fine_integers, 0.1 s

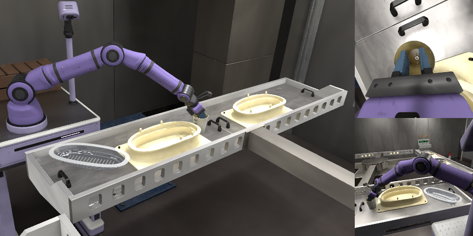R 680 720 994, 13 60 -79, 98 -21 0, 25. Camera 1899 -543 1850, -67 59 -45, 64 77 7
68011,71952,99404,-20487,-16624,-7020,2541

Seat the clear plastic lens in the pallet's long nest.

68015,71798,99913,-20486,-16625,-7018,2541
